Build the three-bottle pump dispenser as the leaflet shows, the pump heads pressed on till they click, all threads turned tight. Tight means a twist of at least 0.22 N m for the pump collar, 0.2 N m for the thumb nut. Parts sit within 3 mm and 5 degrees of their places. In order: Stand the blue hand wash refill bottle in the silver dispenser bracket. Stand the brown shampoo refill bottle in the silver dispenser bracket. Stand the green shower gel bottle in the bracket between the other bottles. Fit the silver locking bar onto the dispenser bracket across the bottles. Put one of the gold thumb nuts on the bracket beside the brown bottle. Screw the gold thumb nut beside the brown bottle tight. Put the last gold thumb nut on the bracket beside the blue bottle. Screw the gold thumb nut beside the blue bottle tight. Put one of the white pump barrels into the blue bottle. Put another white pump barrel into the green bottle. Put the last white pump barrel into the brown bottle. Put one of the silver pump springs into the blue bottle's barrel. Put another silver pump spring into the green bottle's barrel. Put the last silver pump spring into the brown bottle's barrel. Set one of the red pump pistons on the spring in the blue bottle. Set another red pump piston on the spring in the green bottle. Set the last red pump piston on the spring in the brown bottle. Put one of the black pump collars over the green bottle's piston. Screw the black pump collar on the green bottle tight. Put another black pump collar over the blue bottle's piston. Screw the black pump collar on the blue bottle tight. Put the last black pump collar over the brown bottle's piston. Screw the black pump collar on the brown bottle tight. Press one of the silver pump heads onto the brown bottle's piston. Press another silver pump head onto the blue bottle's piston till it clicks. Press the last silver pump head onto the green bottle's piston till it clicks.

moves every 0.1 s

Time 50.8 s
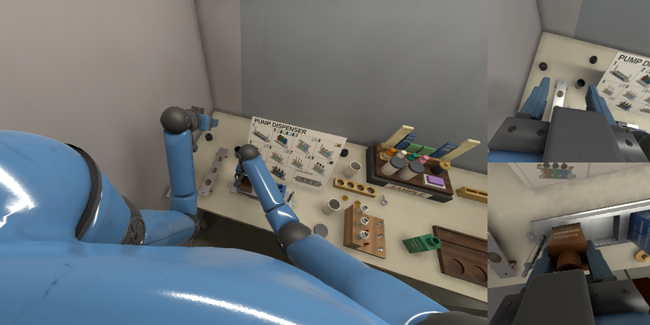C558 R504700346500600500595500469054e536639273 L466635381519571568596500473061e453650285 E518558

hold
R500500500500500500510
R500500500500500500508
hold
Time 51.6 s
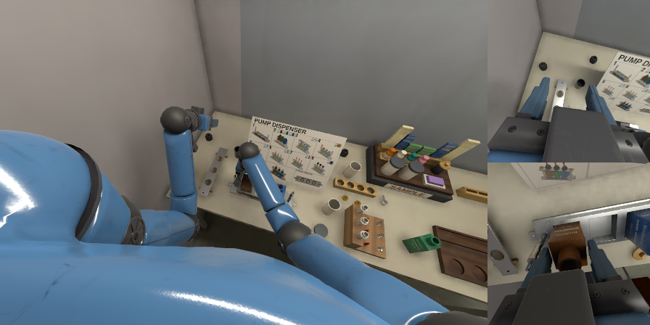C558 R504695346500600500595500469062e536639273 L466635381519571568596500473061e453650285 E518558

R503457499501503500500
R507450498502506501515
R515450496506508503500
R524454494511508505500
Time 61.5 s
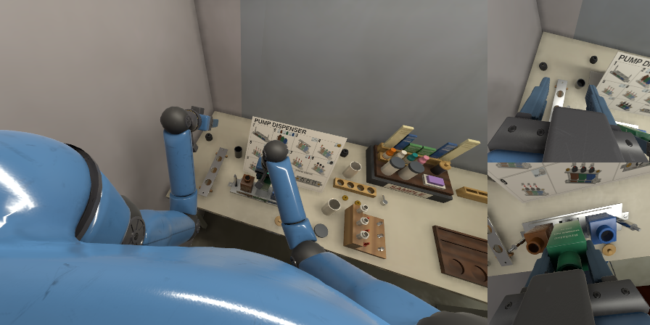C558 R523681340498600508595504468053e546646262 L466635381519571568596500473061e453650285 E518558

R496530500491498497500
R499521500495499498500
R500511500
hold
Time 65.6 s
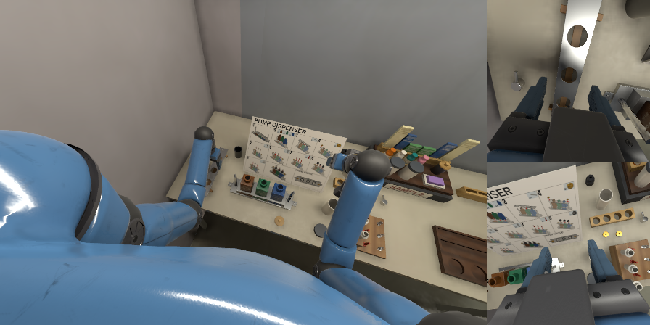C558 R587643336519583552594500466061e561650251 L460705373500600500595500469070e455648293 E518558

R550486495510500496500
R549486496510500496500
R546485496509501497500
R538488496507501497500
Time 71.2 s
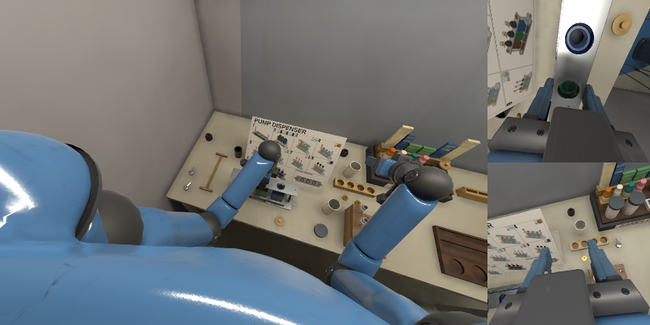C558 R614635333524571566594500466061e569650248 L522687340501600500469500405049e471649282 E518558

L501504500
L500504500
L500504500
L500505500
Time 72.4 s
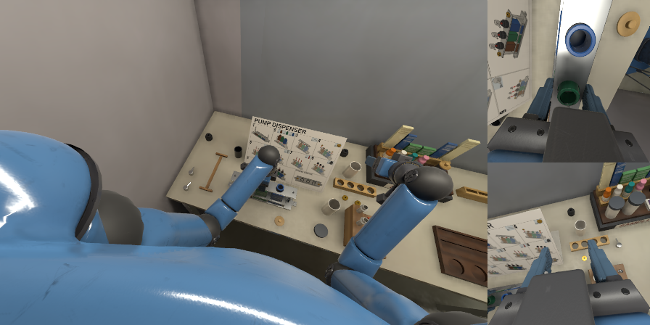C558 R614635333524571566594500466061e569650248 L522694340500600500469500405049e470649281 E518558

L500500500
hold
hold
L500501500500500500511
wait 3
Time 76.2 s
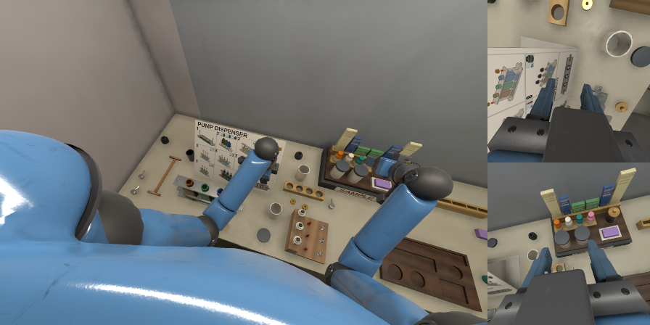C558 R614636333523571566594501466061e565650248 L522677341508599510469512406044e466650280 E518558

hold
hold
hold
hold
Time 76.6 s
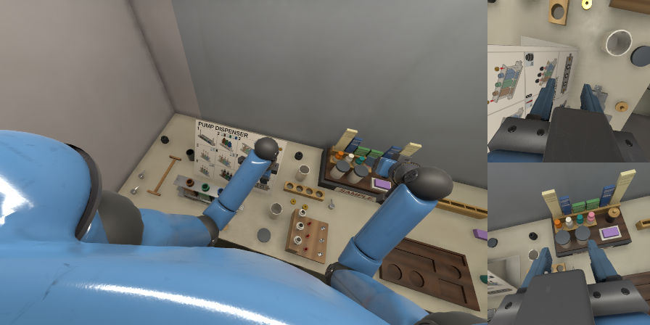C558 R615635333524571566594500466061e570650248 L524677341509599510469512406044e470650281 E518558

hold
hold
hold
hold
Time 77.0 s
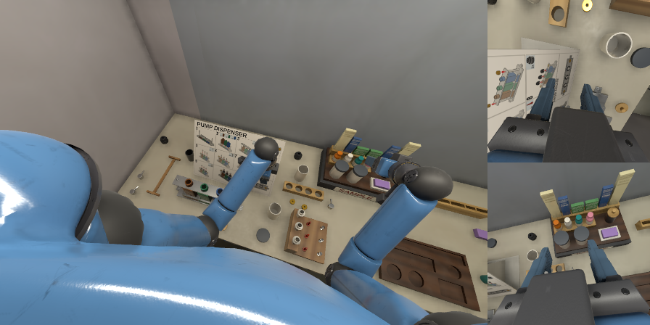C558 R614635333524571566594500466061e568650248 L523677341509599510469512406044e468650280 E518558

hold
hold
L513502496499493500500
L528506492497485500500
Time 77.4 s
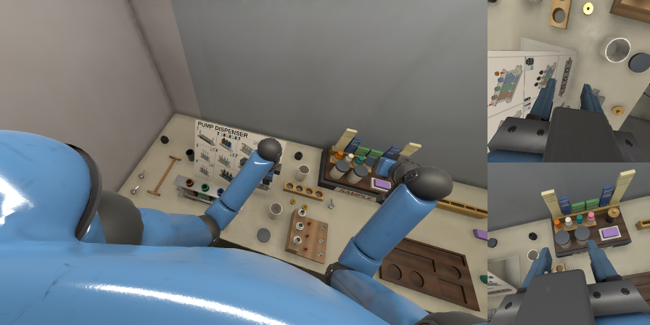C558 R614635333524571566594500466061e569650248 L527677340508599509477511403044e471649281 E518558

L540510489496478500500
L546514486496472500500
L547520485496470500500
L544525486496470500500
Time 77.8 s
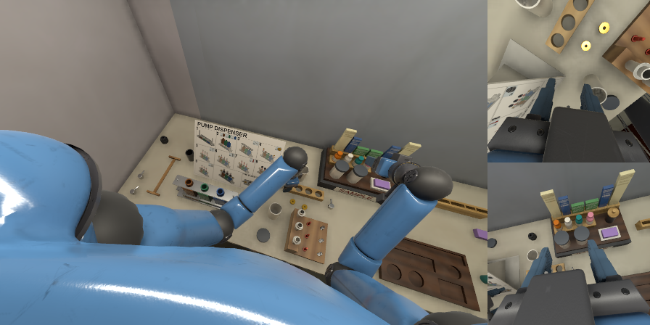C558 R614635333524571566594500466061e568650248 L546685334504600506518505402044e480646284 E518558

L538532487496470501500
L532538489496470501500
L522540492496473500500
L513537495497477500500
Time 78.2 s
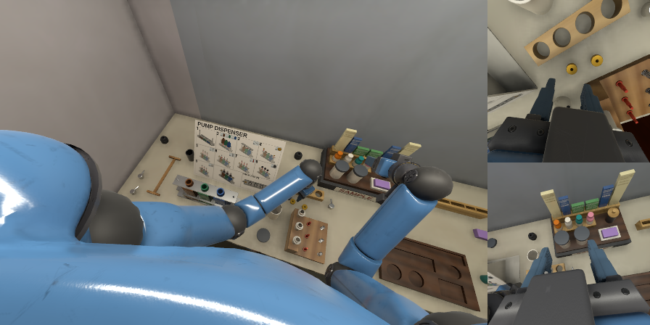C558 R614635333524571566594500466061e568650248 L559701330501600501557500418044e490641286 E518558

L506529498498483501500
L502519499499489500500
L500509500500494500500
hold
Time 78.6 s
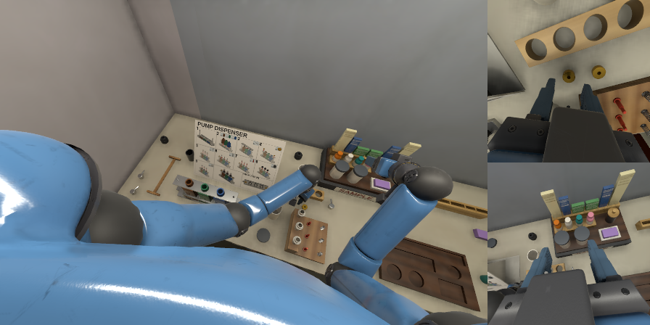C558 R614635333524571566594500466061e569650248 L560709330500600500569500427044e493640287 E518558

hold
L500516500500501499500
L500531499
L499529499
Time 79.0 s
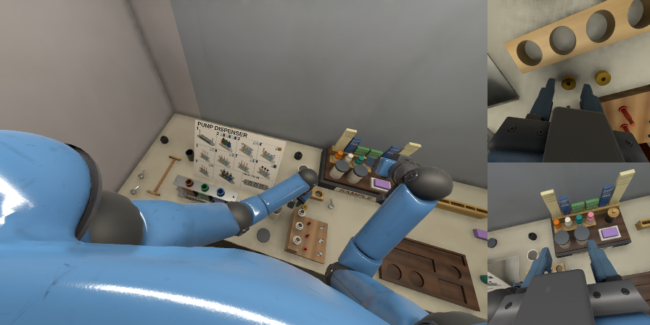C558 R614635333524571566594500466061e569650248 L560717329500600500568500427044e494639288 E518558

L500519500500500500470
L500511500
L500504500
hold
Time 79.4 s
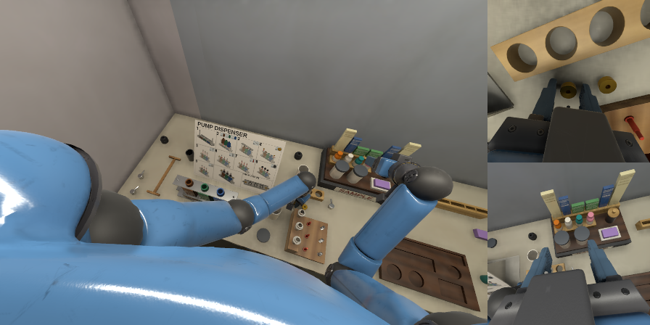C558 R614635333524571566594500466061e568650248 L560721329500600500568500427033e495638289 E518558

hold
hold
hold
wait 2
R492514498495498499500 L499484501502499499500
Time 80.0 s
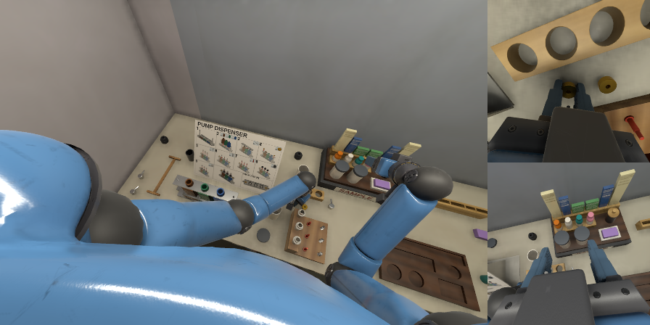C558 R614635333524571566594500466061e568650248 L560721329500600500568500427023e495638289 E518558

R484529496490495499483 L497467501504498498500
R478539494487493499500 L489457502506496498500
R474544492486492499500 L480453504508494498500
R473548492485491499500 L471454505508494498500
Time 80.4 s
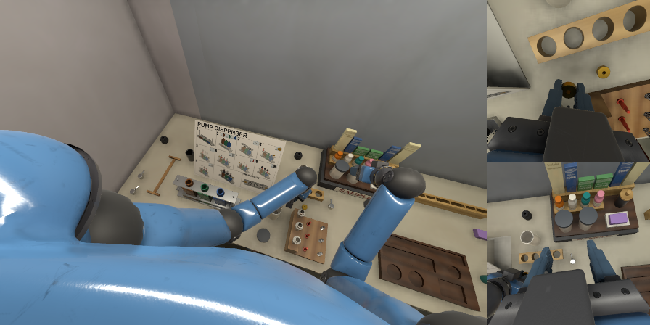C558 R605652331519582554597493476052e563652243 L555704331504600509572503431023e486644283 E518558

R473548493484491499500 L465458506508494498500
R473548493484491500500 L461463508508494497500
R474547492485490501500 L458467509508494497500
R474547492485490502500 L455470509508493497500
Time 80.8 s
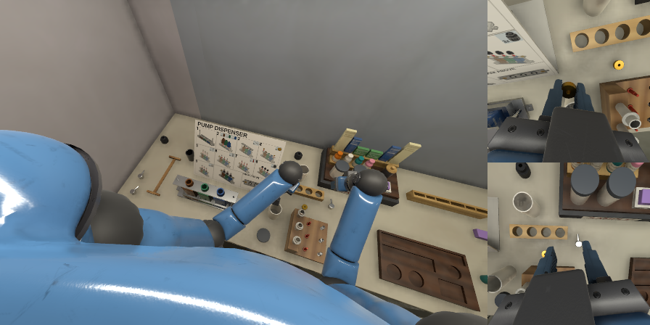C558 R594673328513593535599489492044e559652240 L539687334507597521578507438023e472650276 E518558

R473547492485490502500 L453472509508494497500
R473547492486489502500 L453473511508494497500
R474546492486489503500 L453473514508494497500
R475543493486490504500 L454472517508494496500
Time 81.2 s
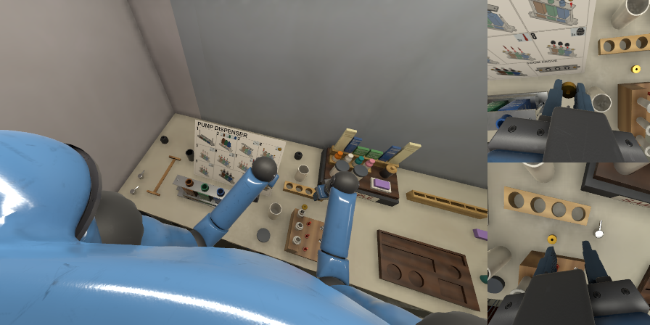C558 R582694324506599515599493511044e558652240 L519675339510594533584510447023e460653269 E518558

R477539494488491503500 L456472520508494496500
R482530495491493503500 L458472523508494496500
R488520496494495502500 L459472525508494496500
R494510498497498501500 L460471527508494495500
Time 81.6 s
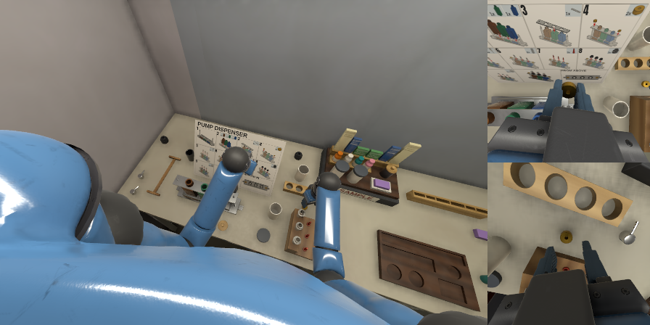C558 R574708322501600501597499522044e558652243 L500662348514588545589509455023e455653265 E518558

L461471529508495495500
L464472532508495495500
L465472534508494495500
L466472535508494495500
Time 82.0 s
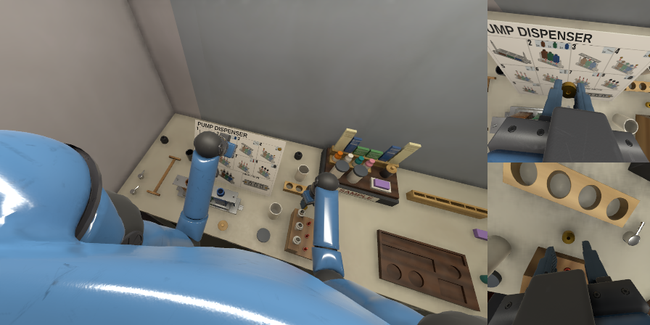C558 R573709322500600500597500522044e558652244 L484650362517581556593506464023e455653271 E518558

L467472535508495495500
L468473533507496495500
L470475530507496495500
L477481523505496496500
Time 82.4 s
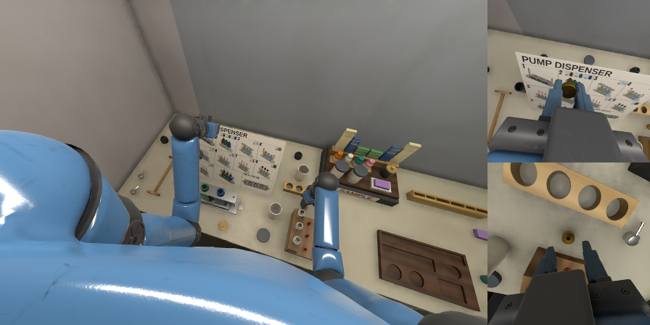C558 R573709322500600500597500522044e558652243 L470638377519573565595502470023e454651281 E518558

L485487515503498497500
L493493507502499498500
hold
hold
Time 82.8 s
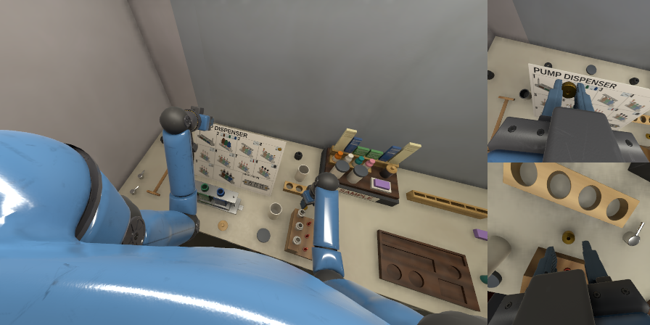C558 R573709322500600500597500522044e558652243 L466635381520570568596499472023e453650285 E518558

hold
L500500500
hold
R501499500
hold
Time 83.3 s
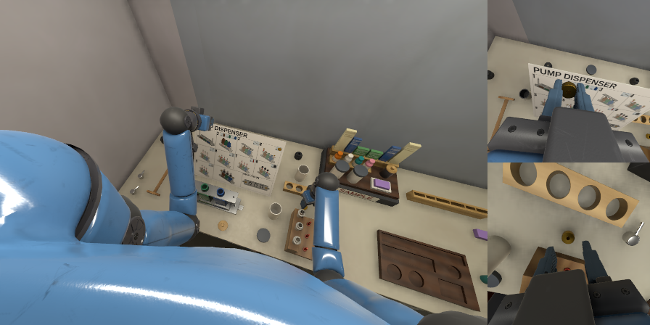C558 R574709322500600500597500522044e558652243 L466635381520570568596499472023e453650285 E518558

hold
R500500500
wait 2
R499516502
R499531503500500501500
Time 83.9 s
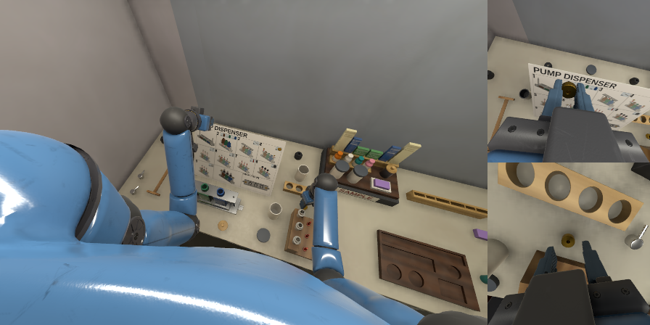C558 R573714323500600500597500522044e558652244 L466635381520570568596499472023e453650285 E518558

R499529501
R500519501501500500470
R500510500
hold
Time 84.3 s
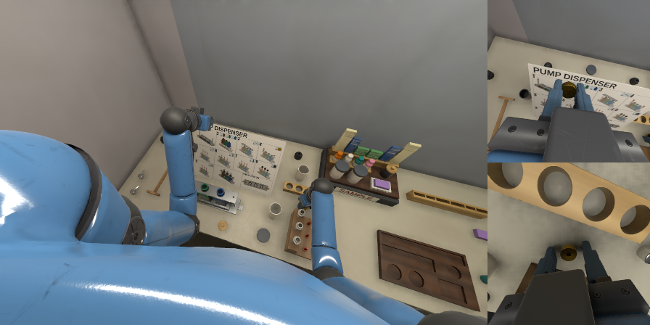C558 R573721323500600500597500522039e558652245 L466635381520570568596499472023e453650285 E518558

R499500500
R500500500
R500500500
hold
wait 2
